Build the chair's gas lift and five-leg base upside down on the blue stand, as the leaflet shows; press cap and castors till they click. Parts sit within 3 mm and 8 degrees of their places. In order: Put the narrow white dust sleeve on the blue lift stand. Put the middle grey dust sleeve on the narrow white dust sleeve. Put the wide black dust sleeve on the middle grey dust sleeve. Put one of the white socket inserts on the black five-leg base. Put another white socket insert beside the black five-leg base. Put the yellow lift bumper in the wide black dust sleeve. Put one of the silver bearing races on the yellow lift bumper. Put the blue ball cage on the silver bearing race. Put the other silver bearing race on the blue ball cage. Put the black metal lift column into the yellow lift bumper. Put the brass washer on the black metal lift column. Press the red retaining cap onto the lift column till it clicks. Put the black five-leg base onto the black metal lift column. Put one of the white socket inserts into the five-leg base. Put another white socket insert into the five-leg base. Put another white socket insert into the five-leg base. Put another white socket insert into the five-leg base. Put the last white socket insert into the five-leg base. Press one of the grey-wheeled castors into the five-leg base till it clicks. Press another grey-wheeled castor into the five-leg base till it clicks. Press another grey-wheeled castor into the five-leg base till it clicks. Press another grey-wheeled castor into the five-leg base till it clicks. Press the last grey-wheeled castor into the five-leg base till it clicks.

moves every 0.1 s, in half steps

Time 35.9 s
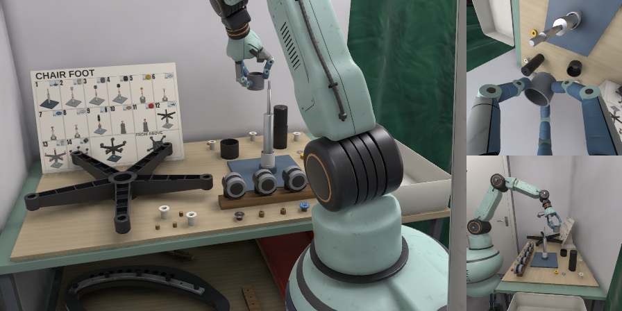C523 R511572554525588541403523509044t500466646i519511643m472518647e517492447

R524434435
R523444439
R522460443
R521478451
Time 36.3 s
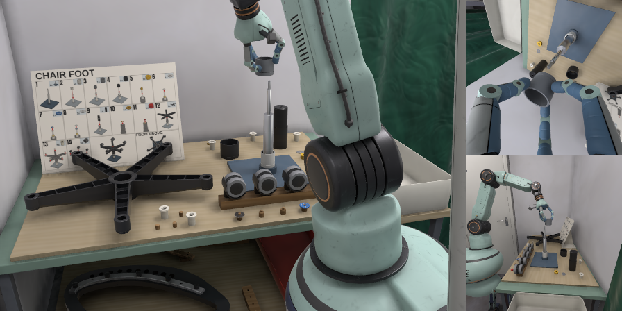C523 R517560540525588541403524509044t500466646i519511643m472518647e522485432

R514508466
R507536483m508486496
R501560494
R500576500
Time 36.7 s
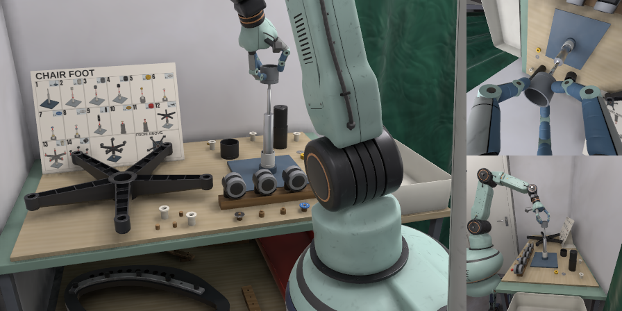C523 R519566535525588540403524509044t500466646i519511643m472518647e522485429

R500574500
R500566500500500502500
R500552500
R500540500
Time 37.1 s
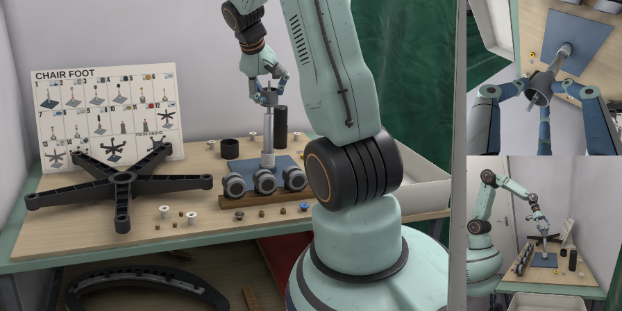C523 R519581535525588540403523509044t500466646i519511643m471518647e521486434

R500522500
hold
hold
hold
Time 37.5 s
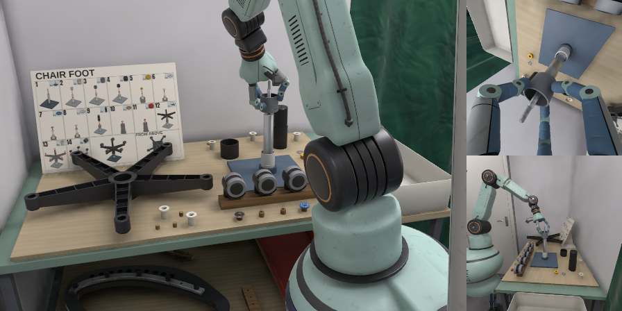C523 R519584535525588540403523509044t500466646i519511643m471518647e520487435

R500506500
R498514500
R498516500
R500514500
